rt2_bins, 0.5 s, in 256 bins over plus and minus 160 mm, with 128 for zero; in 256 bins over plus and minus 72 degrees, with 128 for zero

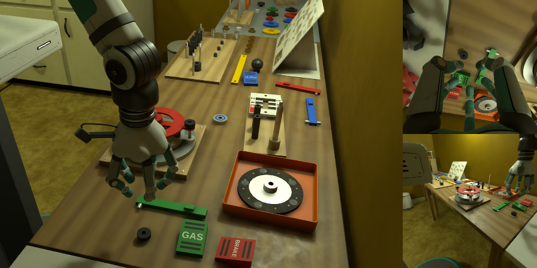R 548 -140 136, 0 0 -100, 56 83 0, 50, tips 0 -33 146, 31 -10 146, 19 27 146, -19 26 147, -31 -10 146. Camera 787 -616 613, -21 80 -56, 96 27 2

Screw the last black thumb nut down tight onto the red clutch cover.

0 128 112 76 129 128 156 175 128 128 128 128 128 128 128 128 128 128 128 128 128 128 128
